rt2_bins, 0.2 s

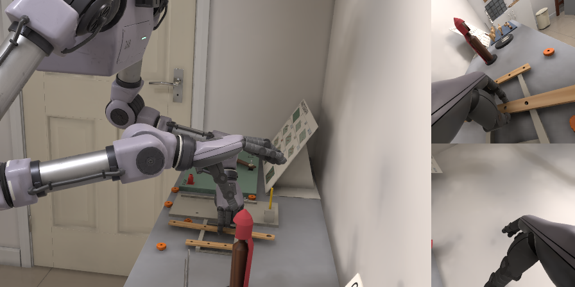R 351 -149 346, 70 8 -71, 60 48 64, 96, tips 15 -12 123, 26 105 124, 5 106 125, -16 106 122, -40 102 103. L 269 256 23, -1 -1 -100, -25 97 -1, 6, tips 12 -31 124, 22 -61 125, 5 -44 70, -11 -40 61, -27 -38 56. Base. Camera 354 -989 690, -9 95 -31, 99 11 6

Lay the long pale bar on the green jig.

0 128 128 128 128 128 128 0 128 128 128 128 128 128 128 128 128 128 128 128 128 128 128 128 128 128 128 128 128 255 129 128 128 128 128 128 128 128 127 128 128 127 128 128 128 128 128 128
